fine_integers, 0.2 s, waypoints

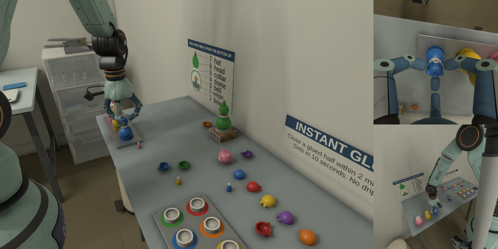R 274 241 868, 0 0 -100, 38 93 0, 33, tips 0 -26 131, 21 11 132, -21 11 131. Base. Camera 145 -501 1239, 38 79 -47, 89 -45 -4
27380,24108,86793,-6066,-30781,62,3281,0,-2564,13101,2056,1140,13154,-2123,1131,13144,0,0,0

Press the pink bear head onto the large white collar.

27380,24108,88293,-6220,-30783,65,4520,0,-3164,13201,2756,1540,13254,-2723,1531,13244,-33,-5,0
